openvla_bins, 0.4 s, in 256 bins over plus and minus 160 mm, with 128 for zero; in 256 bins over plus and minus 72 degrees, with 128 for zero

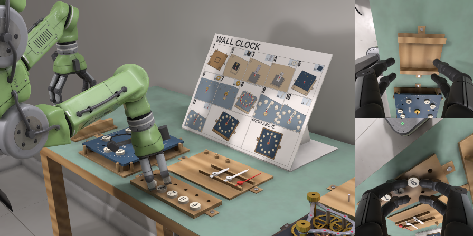R -41 152 1257, 25 90 37, -13 -34 93, 20, tips 19 -18 131, 18 18 131, -18 17 131, -18 -17 130. L -310 -52 1604, 6 93 35, 76 -27 59, 80, tips 18 48 147, 18 -48 147, -18 -48 146, -18 48 146. Base. Camera 588, -6 -93 -35

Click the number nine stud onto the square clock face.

128 124 126 128 128 128 7 128 131 126 128 125 126 128 125 126 128 131 126 128 128 128 128 128 128 162 128 128 128 128 128 128 128 128 128 128 128 128 128 128 128
